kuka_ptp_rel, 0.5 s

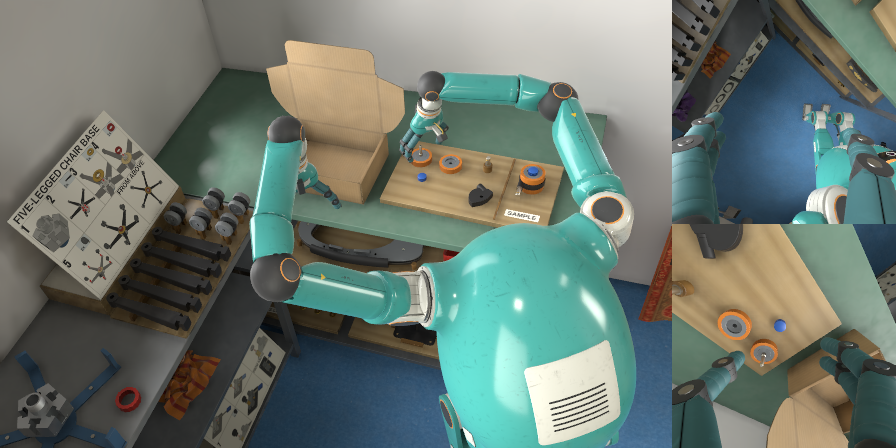R joints 131 43 -75 81 95 -90 -36, 588 -9 159, 18 5 -98, -22 98 1, 83, tips 0 -53 146, 12 48 147, -12 48 147. L joints 61 137 -4 107 -41 103 -64, 338 372 315, 0 0 -100, 0 -100 0, 126, tips 0 75 145, 12 -74 147, -12 -74 147. Torso joints 338. Base. Camera -724 489 1431, 66 -11 -74, -30 -95 -12

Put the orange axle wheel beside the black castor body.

R: PTP_REL {A1 -4.87, A2 -6.08, A3 -2.19, A4 -19.79, A5 -4.86, A6 7.69, A7 -18.27}
R: GRIP(77.1)
R: SET_thumb({thumb_x 0.0, thumb_y 4.0, thumb_z 0.1})
R: SET_index({index_x 0.0, index_y -0.2, index_z -0.2})
R: SET_middle({middle_x 0.0, middle_y -0.2, middle_z -0.2})
L: PTP_REL {A1 0.06, A2 -0.13, A3 -0.21, A4 0.31, A5 -0.11, A6 -0.20, A7 0.11}
SET_torso({t1 1.7})
